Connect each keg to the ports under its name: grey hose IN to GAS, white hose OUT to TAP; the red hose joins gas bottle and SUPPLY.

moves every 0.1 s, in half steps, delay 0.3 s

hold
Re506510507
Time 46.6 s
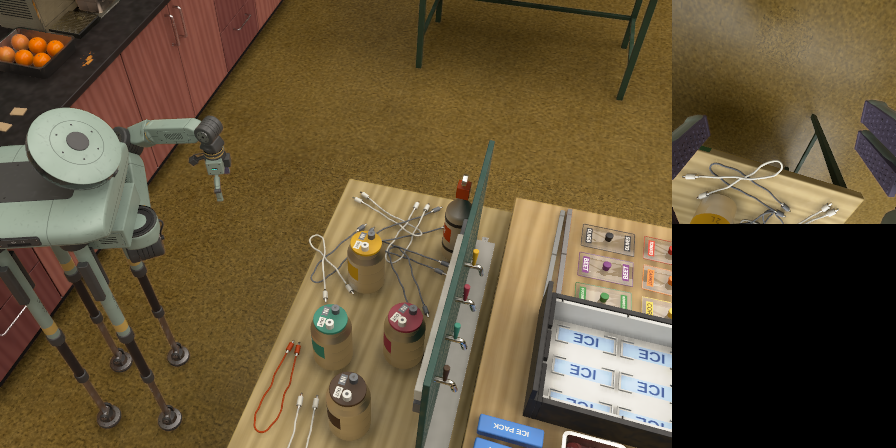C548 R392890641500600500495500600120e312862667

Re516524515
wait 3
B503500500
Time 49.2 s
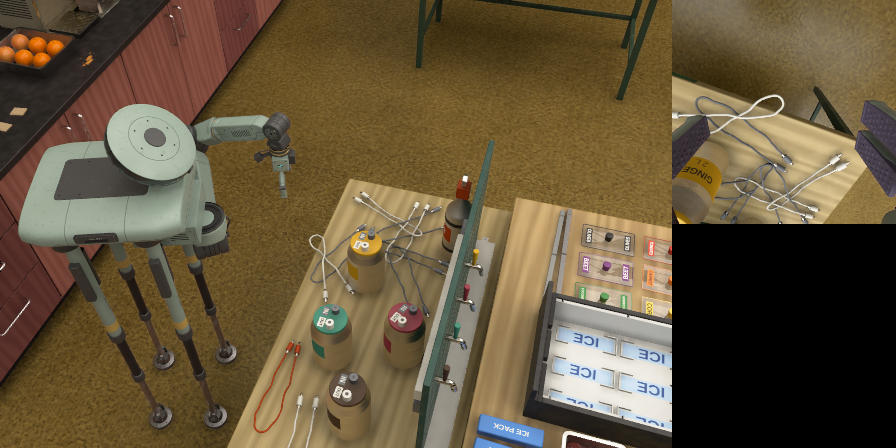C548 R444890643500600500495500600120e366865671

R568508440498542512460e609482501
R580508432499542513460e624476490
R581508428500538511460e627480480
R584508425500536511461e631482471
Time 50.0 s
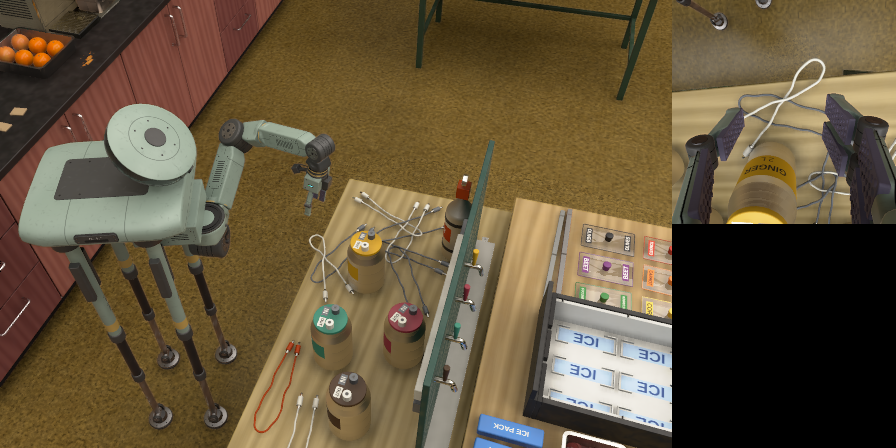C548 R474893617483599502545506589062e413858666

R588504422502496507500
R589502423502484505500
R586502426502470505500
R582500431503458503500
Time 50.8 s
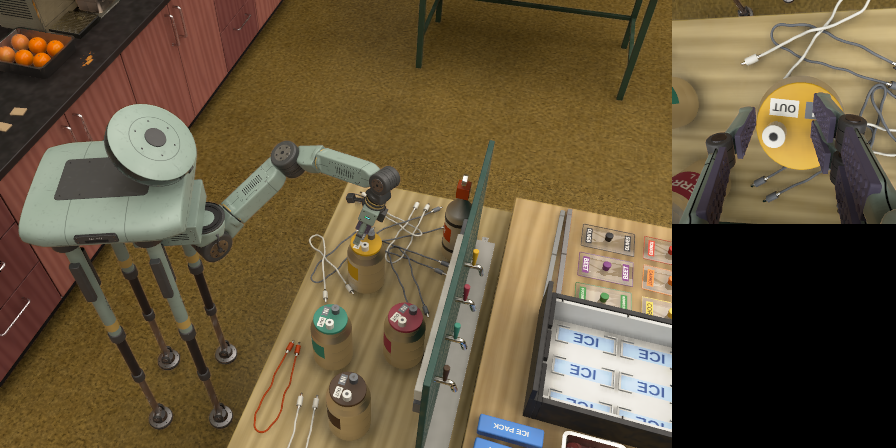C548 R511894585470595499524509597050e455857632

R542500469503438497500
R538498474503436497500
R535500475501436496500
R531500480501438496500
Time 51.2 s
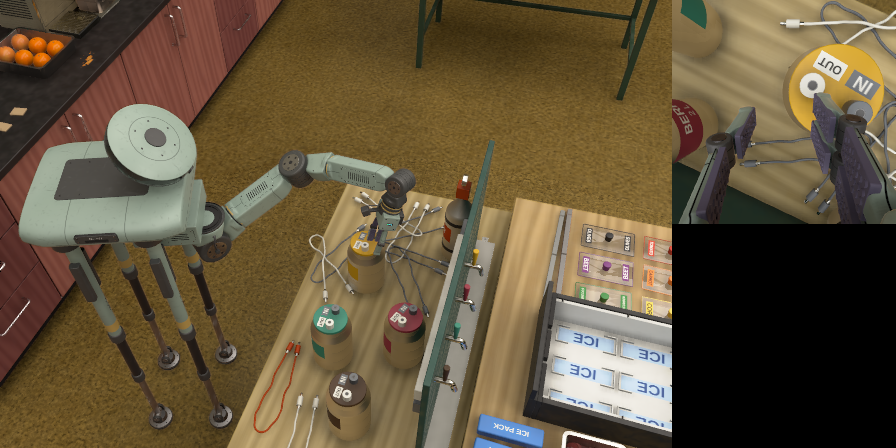C548 R521894576474596487478507597050e459857623

R528500483503440497500
R526500482503438499500e502506505
R525502484503438499500e507518509
R526502488504436500500e503512508
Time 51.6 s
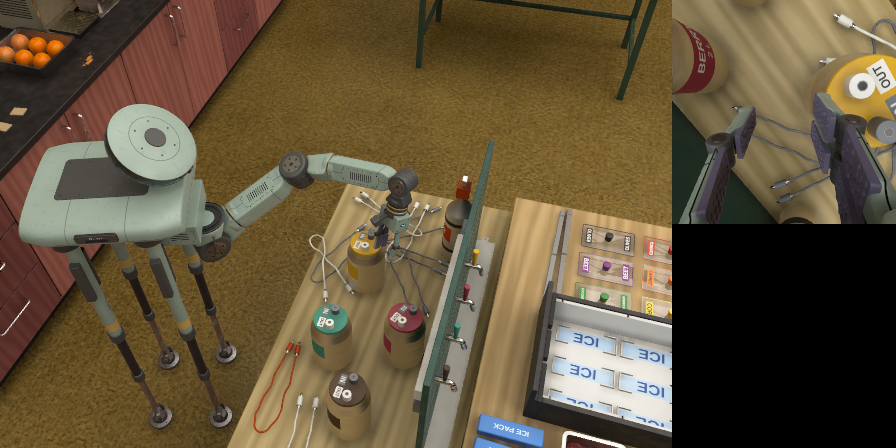C548 R529894571484596479437506577050e459856622

R523502490504436500500e502510507
R521502489505438498500e500504504
R523504491506440500500e503508499
R522502493506438502500e504504495
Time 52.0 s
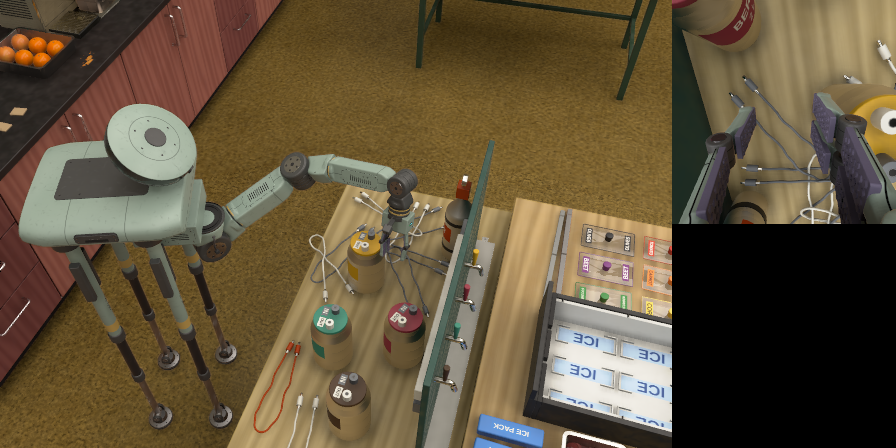C548 R534894568495597477408505540050e460859623

R521504495504438501500e506506496
R519506496504440501500e507506494
R519506496506438502500e505500487
R519504496506438502500e506500483
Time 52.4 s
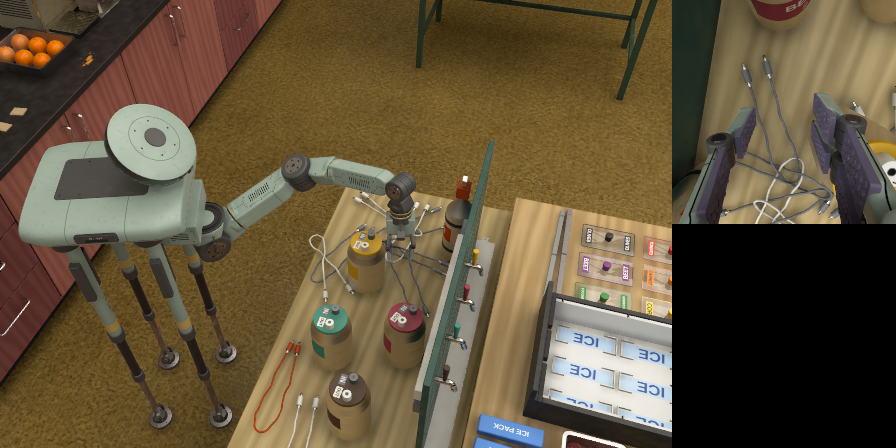C548 R539895567504598481400503495050e461860622

R518506498505438504500e512506481
R518508503504438506500e510504480
R516508502503438503500
R516508502503438503500
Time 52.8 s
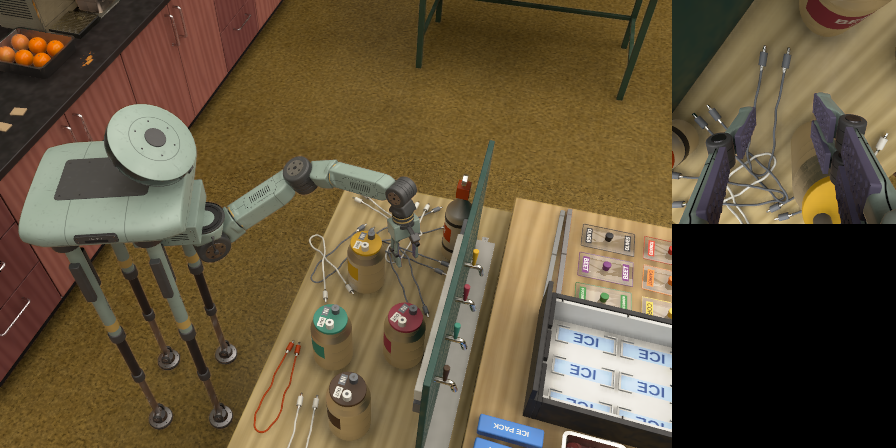C548 R543896566509599487413502450050e463861619

R516510504502438505500
R515512506502440507500
R513512505502438507500
R511512504502438505500
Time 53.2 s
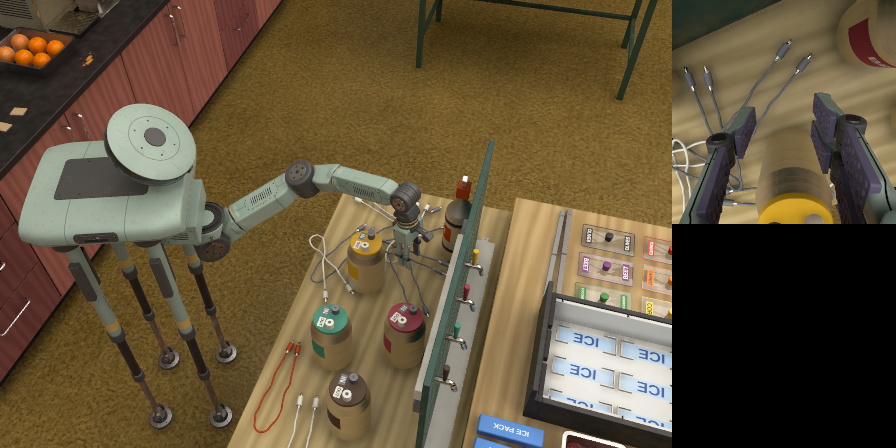C548 R546898567510599494445500416050e465860614

R511516504502438507500
R511516504500440506500
R510518506498438506500
R510518506498438506500
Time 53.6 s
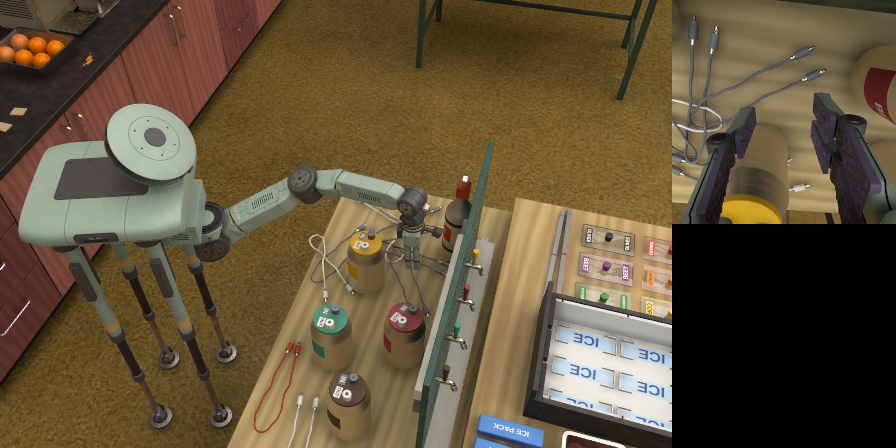C548 R549901568506600499488499401050e467861608

R509520505498440506500
R509524504498442506500
R509526504496440505500
R508528501496438505500
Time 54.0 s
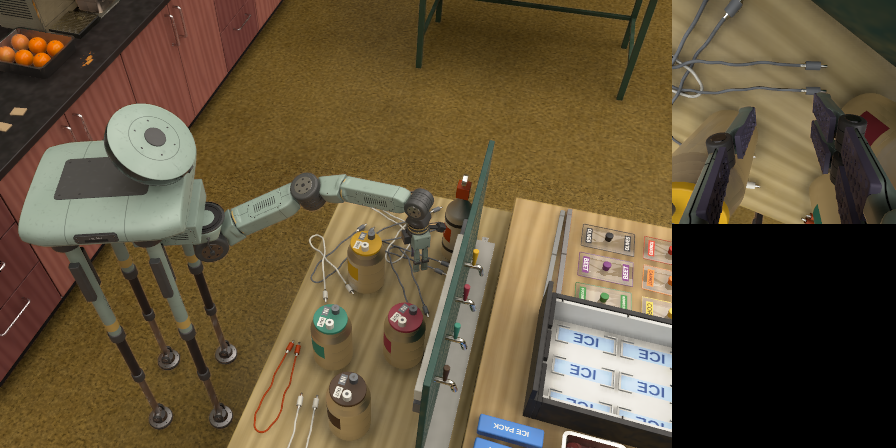C548 R551905569502600499535498406050e469864604

R509530499496438505500
R510536497493440506500
R510540495494440504500
R514546492494440504500
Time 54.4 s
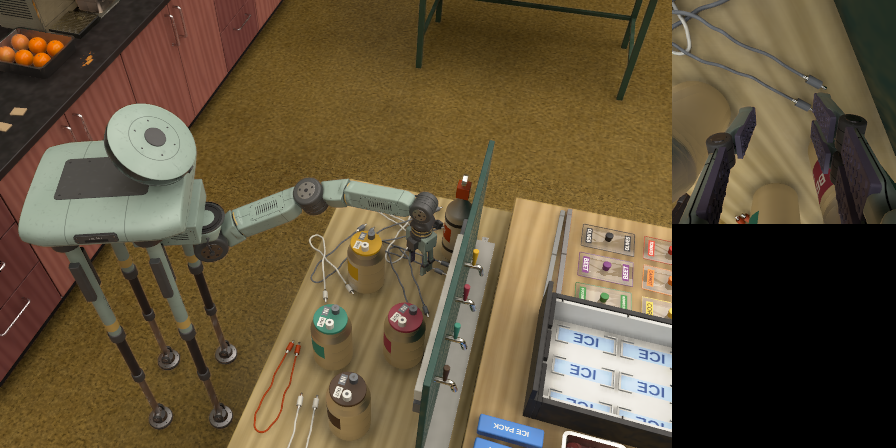C548 R553911570499600496573498431050e470867602

R513552488494440504500
R515562482492440503500
R517568479493442502500
R516566480495448502500
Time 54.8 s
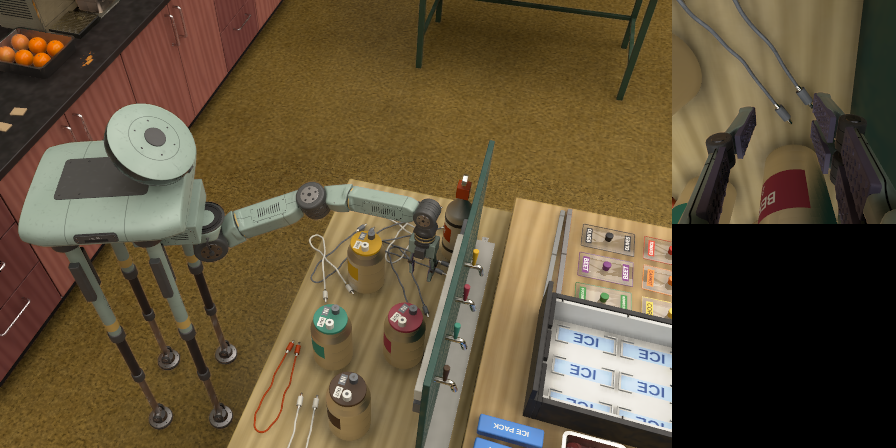C548 R556921568499600491595499470050e472872603

R511558483497458501500
R505540487498468499500
R503526493498476499500
R501510498500488500500
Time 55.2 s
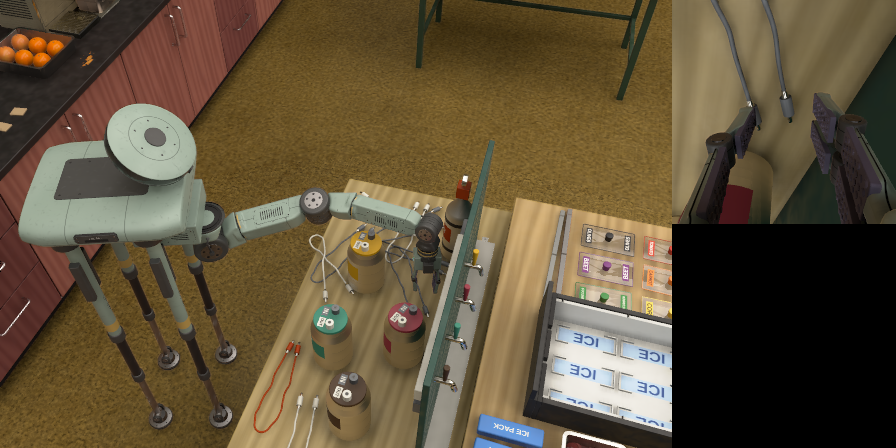C548 R559935564501599487600500509050e474879603

R500504500500496500500
hold
hold
hold
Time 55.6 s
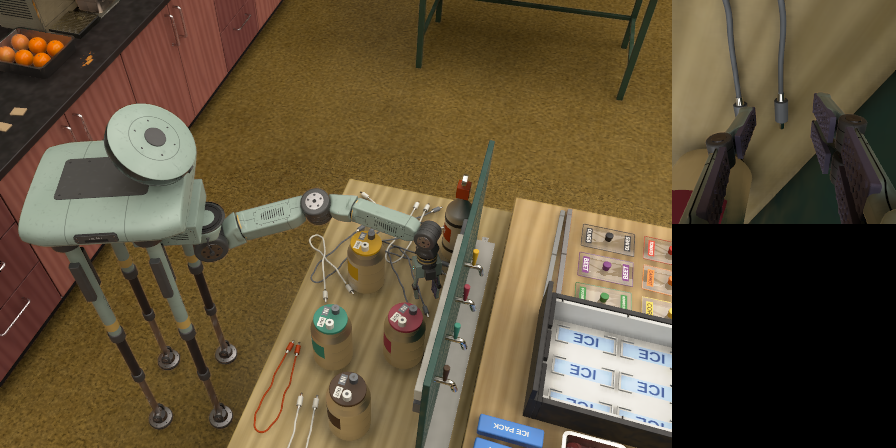C548 R559939563503599487598500520050e474880604

Re497482492
Re497472486
Re496470483
R500500500e498474484
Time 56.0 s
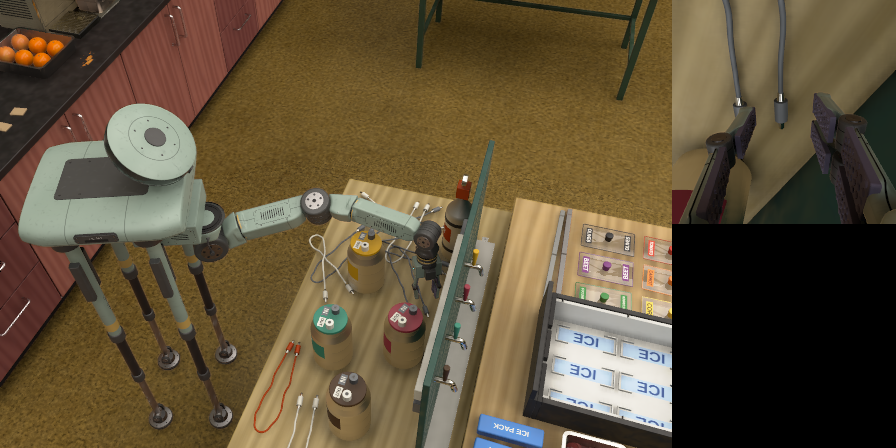C548 R559939563503599486598500520050e473878604

Re496474481
Re494474481
R500500500e495476479
Re496480477
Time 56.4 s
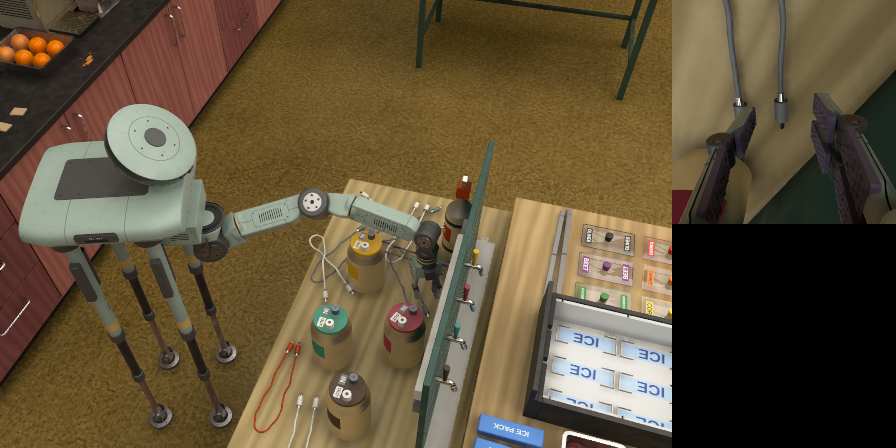C548 R559939563503599486598500520050e472872600

Re496482477
hold
hold
hold
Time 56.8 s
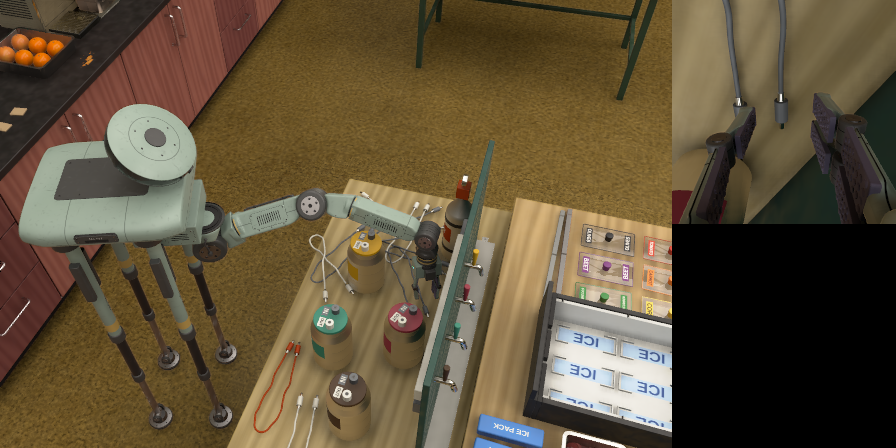C548 R559939563503599486598500520050e471868596

R499510497500498500477
R498522495
R498534493501498503500e504522506
R499540491e507530509
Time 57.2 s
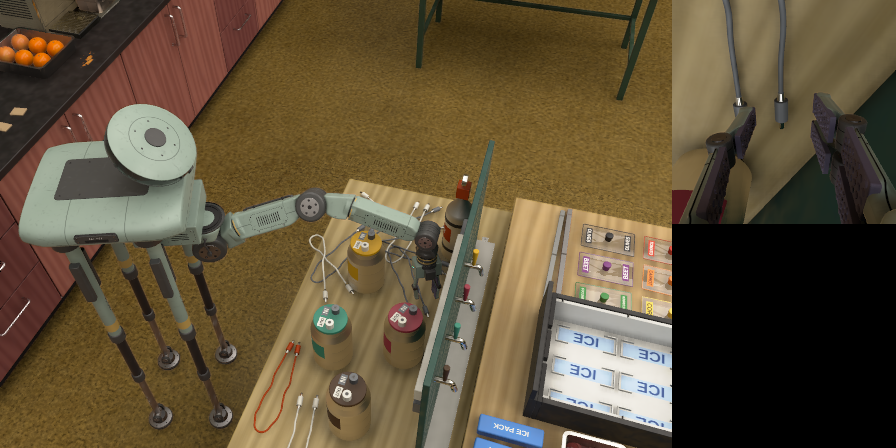C548 R559939562503599486598500521049e471867595

R499540491500498500500e506524511
R498534493e506522511
R501524496e505520508
R503518499e504516506
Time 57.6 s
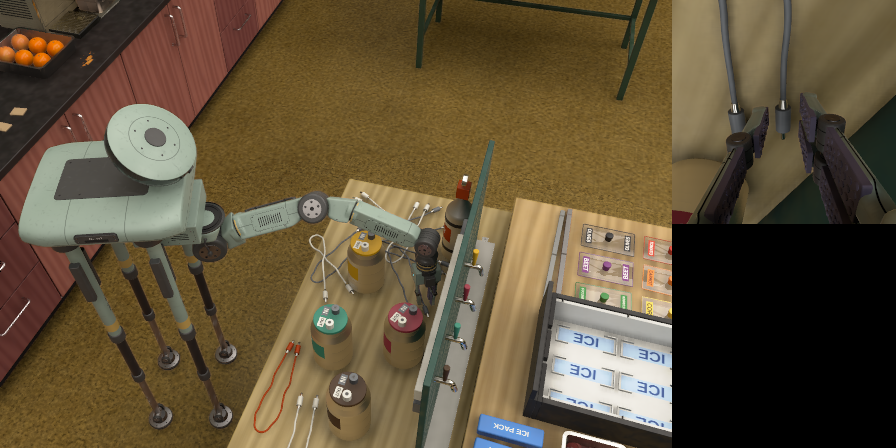C548 R559948560503599487598500522027e473872597

hold
hold
R498500499
hold
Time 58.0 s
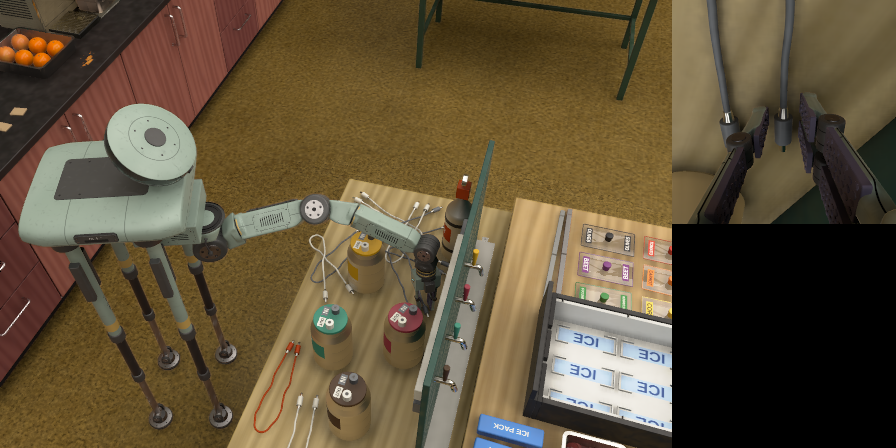C548 R559951560503599487597500522027e474876598

R500500500
hold
R500502500
R501504498
R501508498e502512505
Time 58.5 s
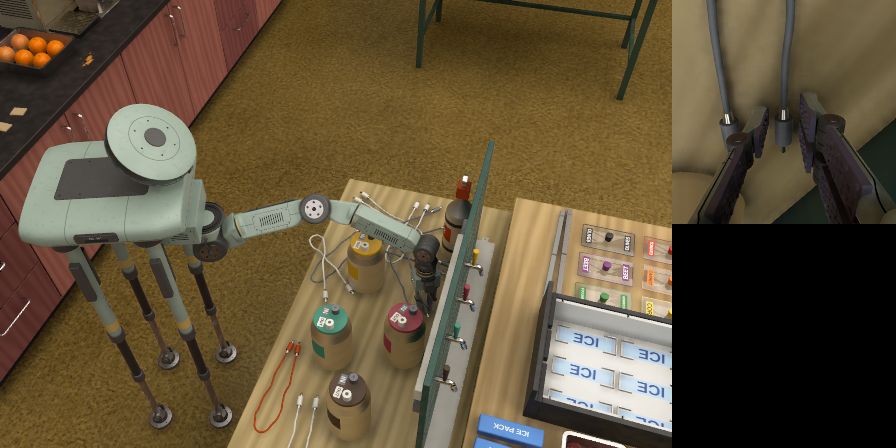C548 R559951560503599487597500522027e473876598

R501508498e503516508
R500500500e500500500
R499500502
hold
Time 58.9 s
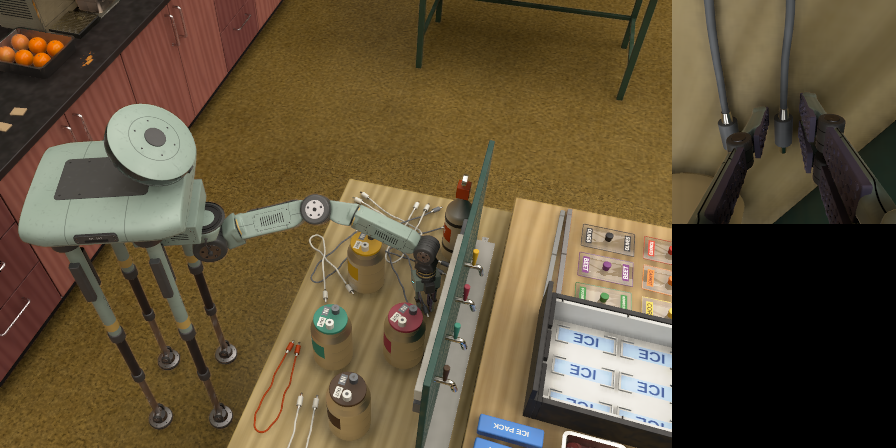C548 R559952560503599487598500522027e474877599

hold
hold
hold
R499500502
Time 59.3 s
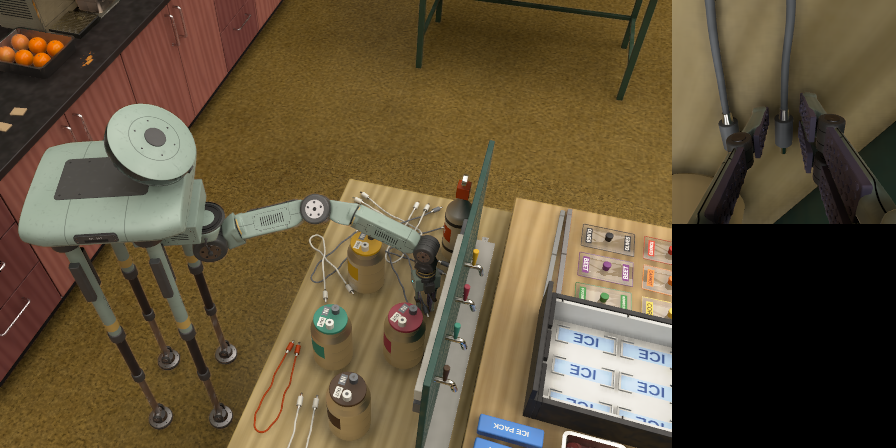C548 R559952560503599487598500522027e474877599

R499500504
Re501506509
hold
R500502500
hold
R500502500500500500473
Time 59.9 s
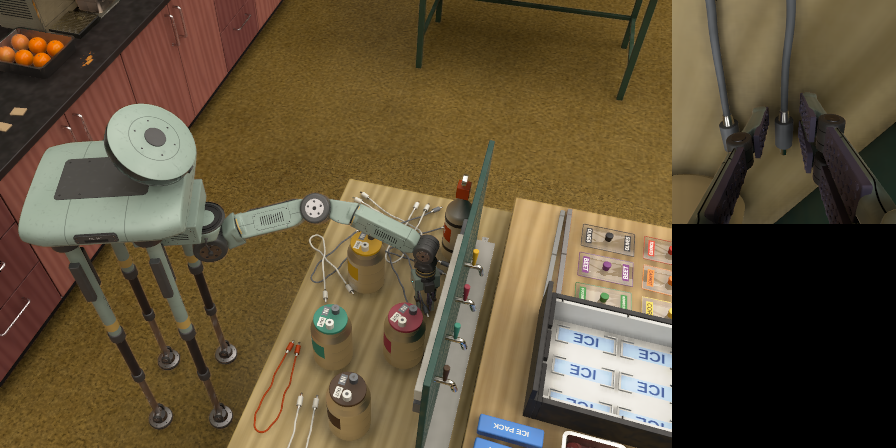C548 R559952560503599487598500522027e474877600

hold
hold
hold
hold
hold
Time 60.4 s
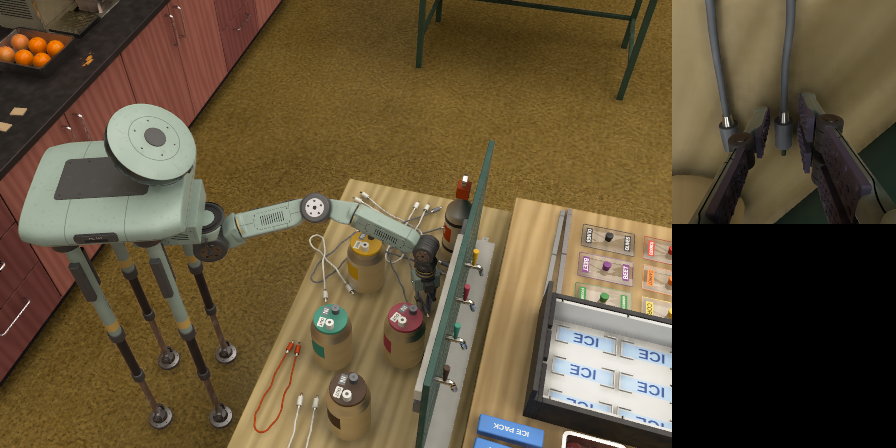C548 R559952560503599487597500522019e474877600

hold
hold
hold
hold
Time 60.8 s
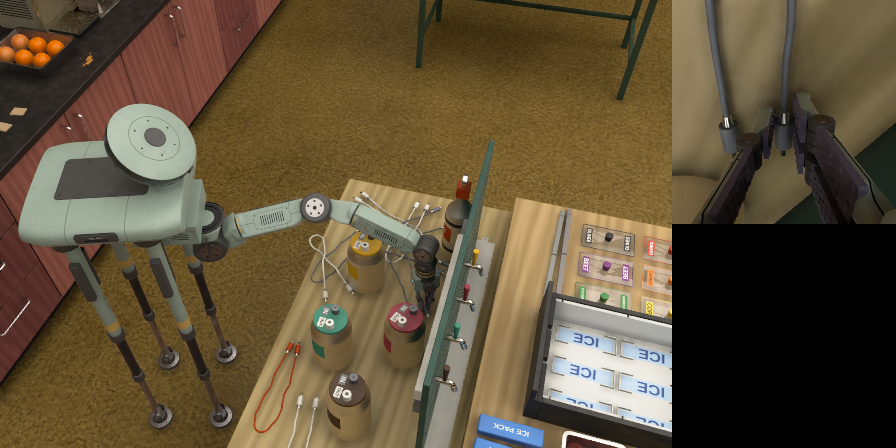C548 R559952560503599487597500522016e474877600

R501488498
R500474500e497498507
R496450505498504499500e492488521
R491432514496510499500
R482416525499522497500
R473408531503532499500
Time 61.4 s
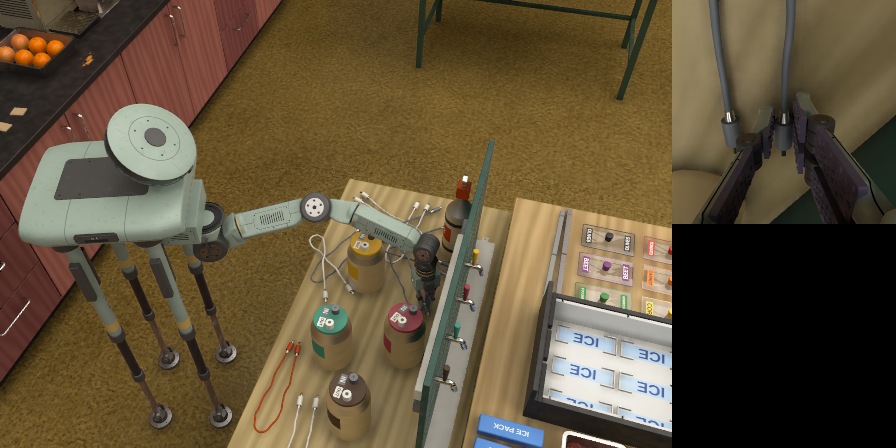C548 R559948560503599486598500522016e473876602

R473404532511538500500e486462514
R476400529517540500500e488466498
R480402524522540500500e489466483
R481404521525538497500e488464480
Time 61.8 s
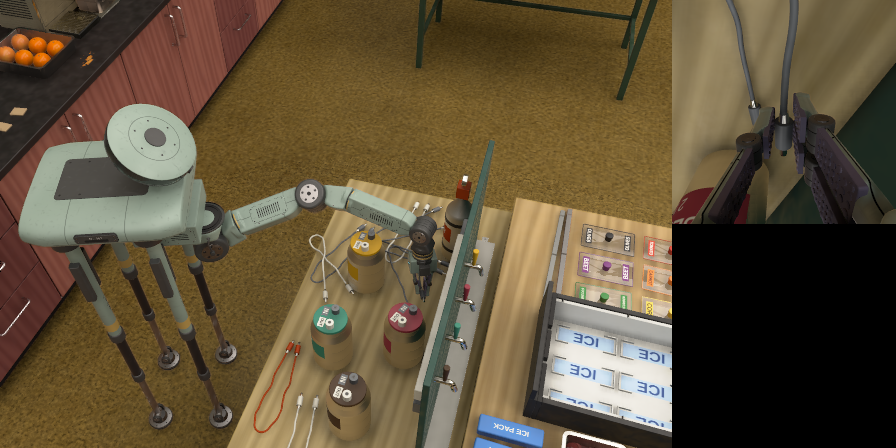C548 R554930566502599487600498504016e469866608

R483402517528540494500e487464482
R484402515531540492500e485466484
R484404515530538490500e483468494
R484404513531538486500e481468506
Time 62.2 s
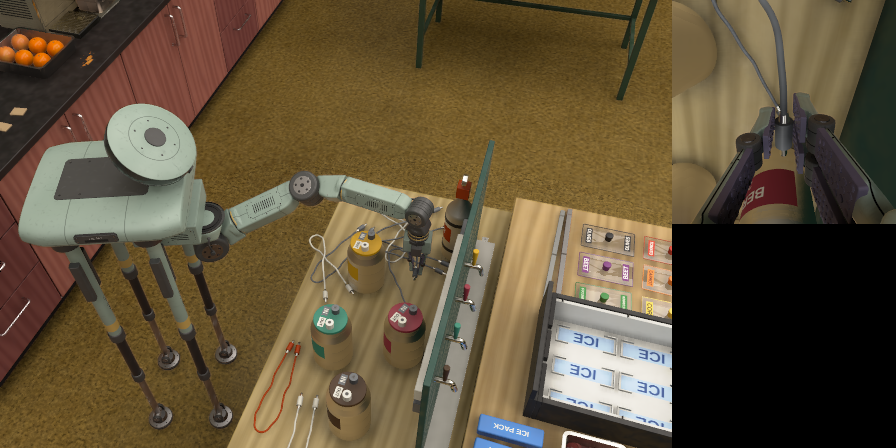C548 R550908571503600503596498474016e466858605

R484402513530538484500e475464514
R485404511529538481500e475468520
R483408511528538478500e479482533
R483406511528538477500e481488540
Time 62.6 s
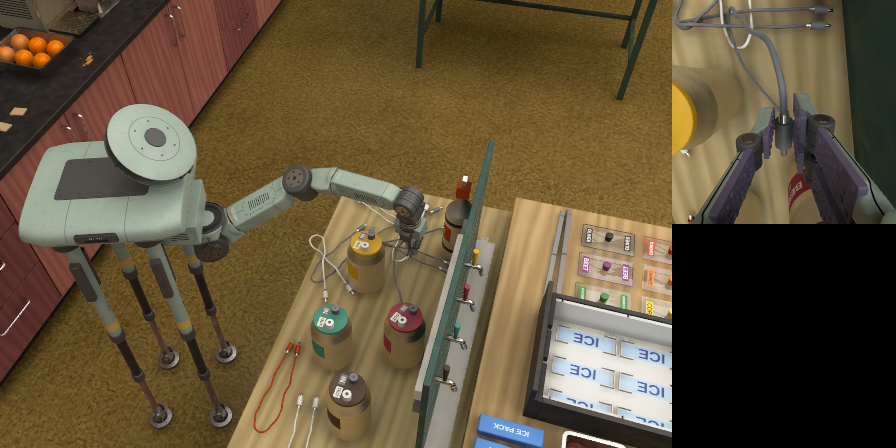C548 R546887574515596522584499446016e461850606

R483406511525536473500e482490542
R483406511524536471500e478492547
R482410513521534472500e473492549
R483410511520534471500e470494551
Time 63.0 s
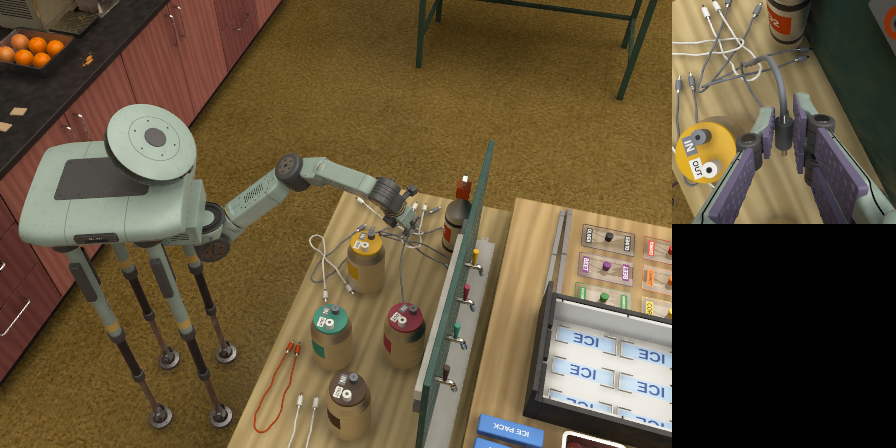C548 R542866576539586534565500424016e457847615

R481410510517536468500e481512555
R480408512515536465500e489528556
R481406516511534466500e482524557
R479408516508534467500e475516555
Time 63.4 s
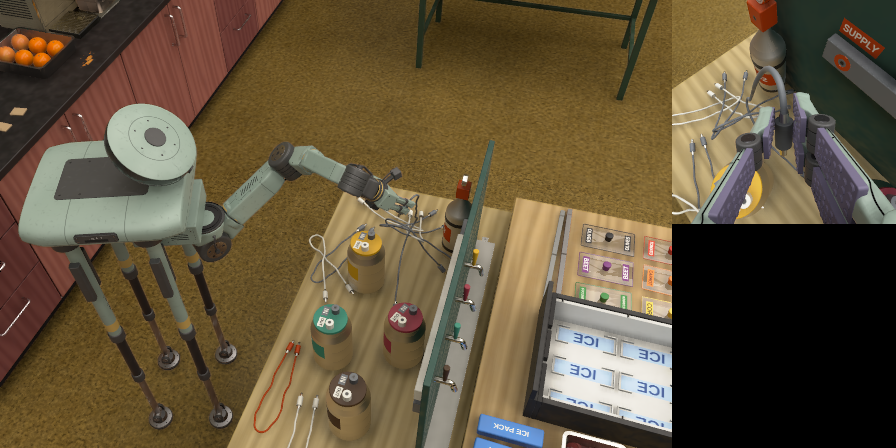C548 R538846579566569532543501410016e451847626

R480414514507530471500e488524543
R484424515503526475500e497528531
R489444511500518483500e497516520
R490460509500512489500e493506512
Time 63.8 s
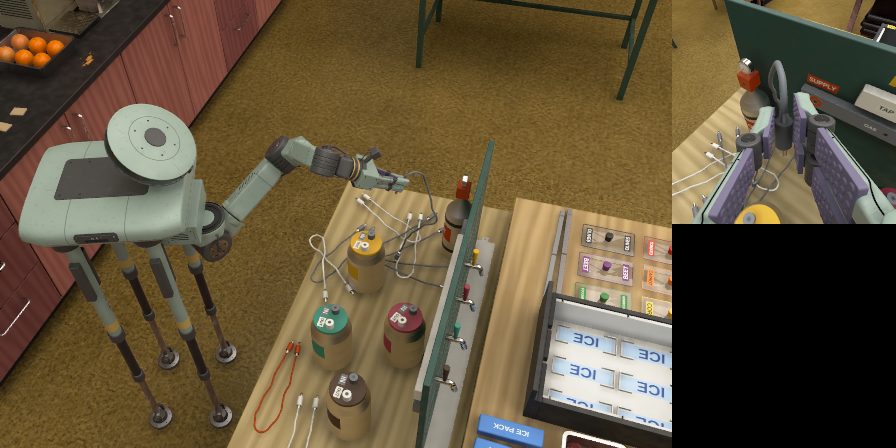C548 R533823582588545514515501401016e448852637

R494478504
hold
hold
hold
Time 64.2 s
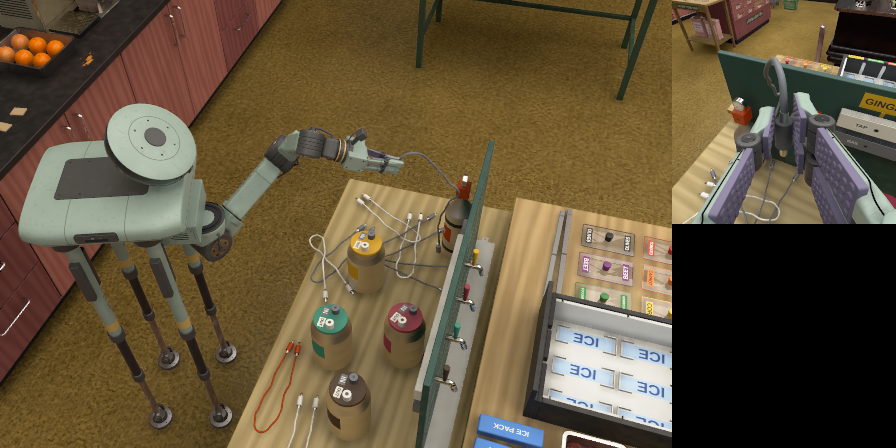C548 R531814584593537505506500400016e447854640

hold
hold
hold
hold
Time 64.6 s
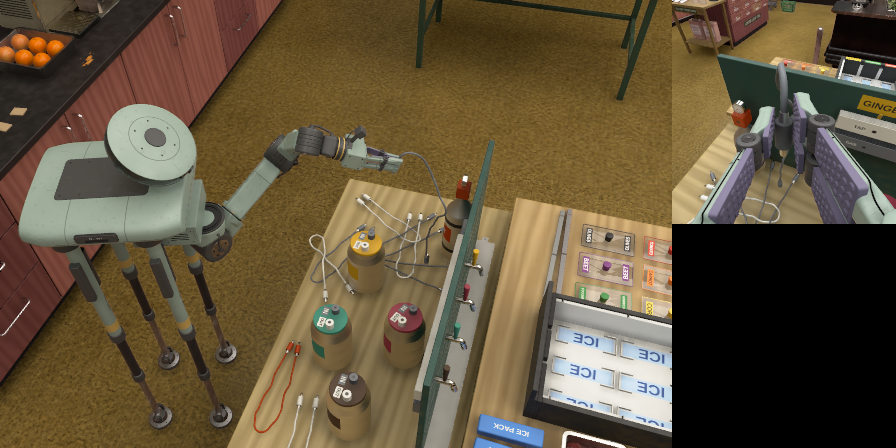C548 R531814584593537505506500400016e447854640

hold
hold
hold
hold
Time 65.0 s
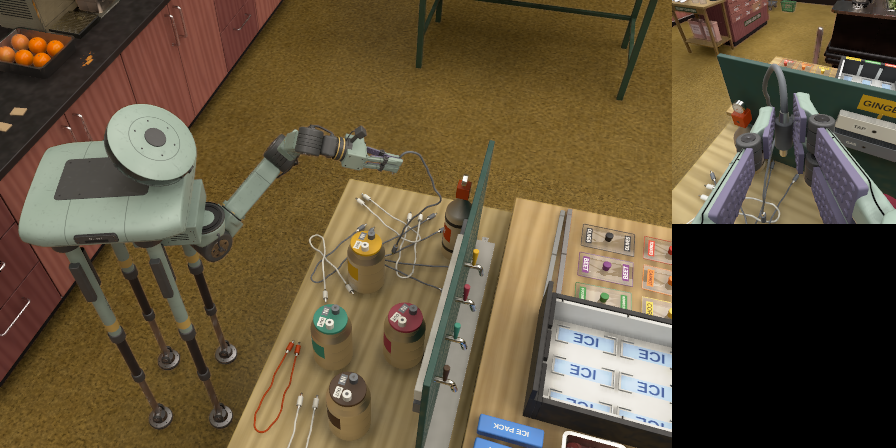C548 R531814584593537505506500400016e447854640

hold
hold
hold
hold
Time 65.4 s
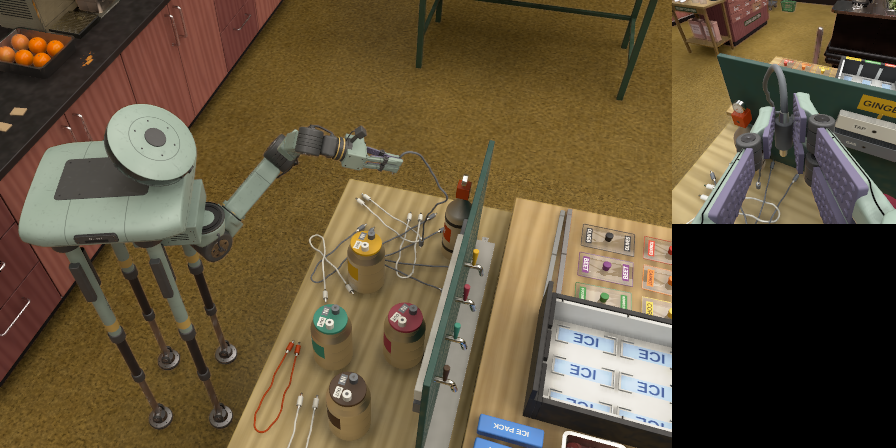C548 R531814584593537505506500400016e447854640

hold
hold
hold
R501504498
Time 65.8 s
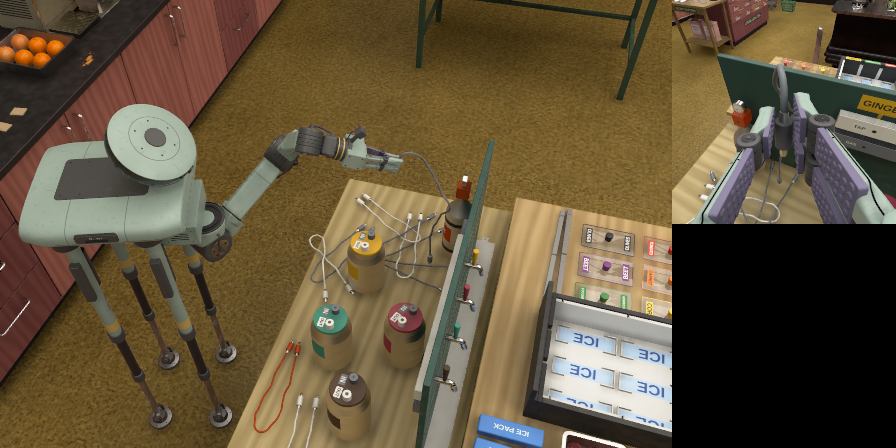C548 R531814584593537505506500400016e447854640

R504520489501500498500
R509540478503500497500
R512562464505498493500
R514576452507496492500
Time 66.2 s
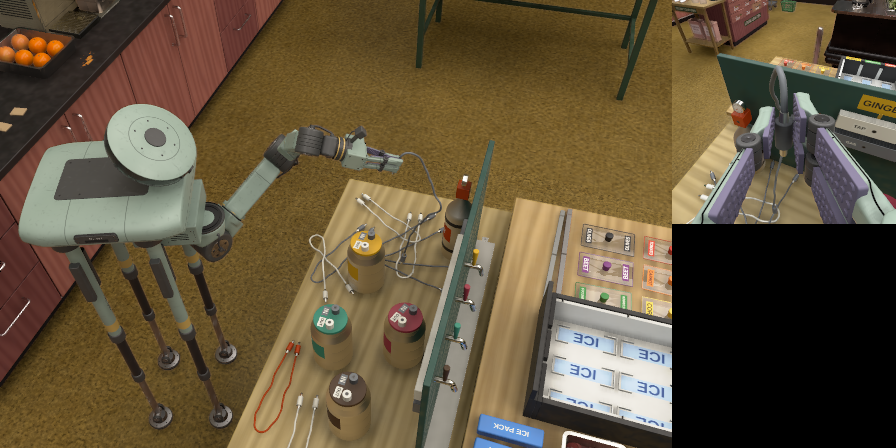C548 R531815584593537505506500400016e447855640

R516582446508496490500
R516584446507496488500
R515582450503498486500
R513580454501502487500
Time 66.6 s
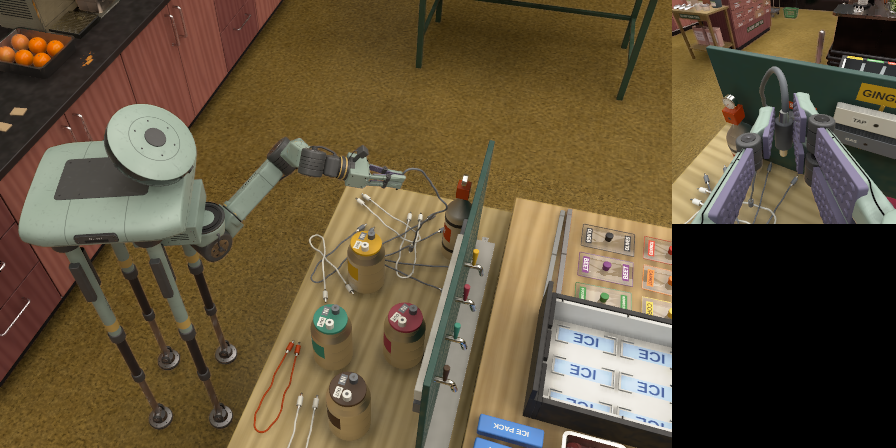C548 R534829575594532509508504400016e450860640

R506582479498504489500
R497584507494508487500
R492572531492512488500
R489560541492512493500
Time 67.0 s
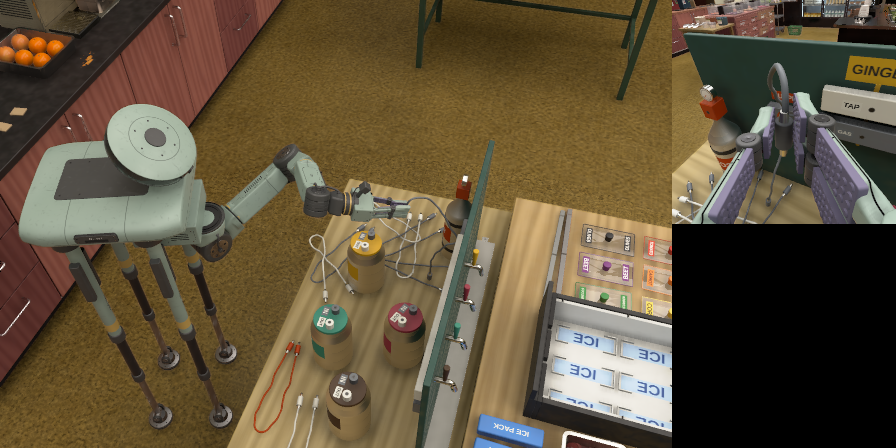C548 R537847565597522510509505401016e454868641

R489546534493510495500
R493530523495506496500
R497516514
hold
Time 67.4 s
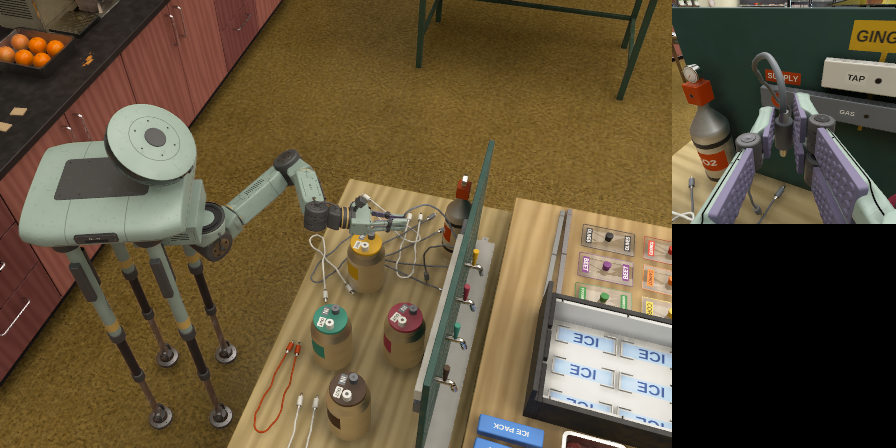C548 R535862571599515501502499400016e448883653

hold
hold
R500500500 B500498500
B502493500
